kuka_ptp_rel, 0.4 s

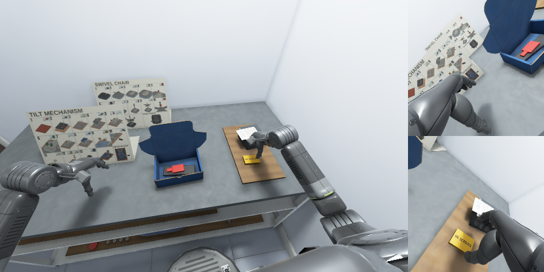R joints 11 37 -2 105 28 -76 18, 470 -372 872, 0 0 -100, 99 -13 0, 65, tips 15 6 124, 21 87 125, 4 87 126, -12 88 122, -27 89 109. L joints 15 43 -10 113 43 -77 9, 453 299 914, 0 0 -100, -97 26 0, 96, tips 15 10 124, 21 -102 125, 4 -104 125, -12 -105 122, -27 -100 105. Torso joints 348. Base. Head -14 45. Camera 74 -20 1442, 68 -17 -71, -24 -97 0

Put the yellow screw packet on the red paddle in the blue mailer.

R: PTP_REL {A1 -0.95, A2 -2.35, A3 -1.66, A4 -6.21, A5 -2.60, A6 6.83, A7 -1.12}
R: GRIP(65.3)
